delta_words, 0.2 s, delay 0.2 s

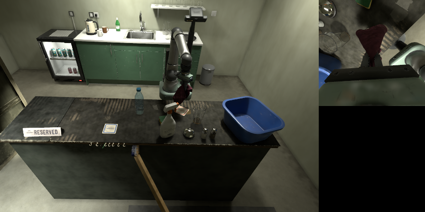R 215 727 1101, 5 100 -6, -67 8 74, 12. Base. Camera 934, 2 64 77, 100 -4 0

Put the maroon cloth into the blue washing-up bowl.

R right 12 up 7 near 3 tipaway 0 close 5 B500500500
